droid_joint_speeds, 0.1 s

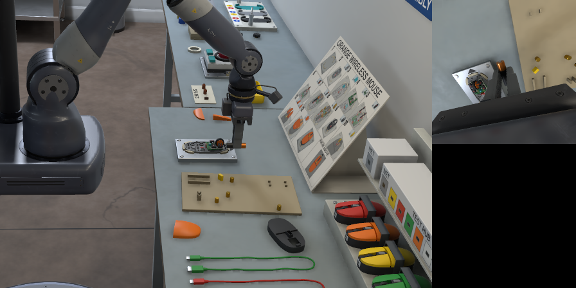R joints -5 42 91 -1 48 8, 507 37 879, 0 -1 -100, -5 -100 1, 13. Torso joints 503. Base. Camera 176 -1511 1697, 16 87 -46, 99 -14 8

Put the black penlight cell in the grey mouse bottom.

[-0.43, -0.24, 0.51, 0.04, -0.28, 0.33, 1.00, 0.000, 0.000, 0.000, 0.00]
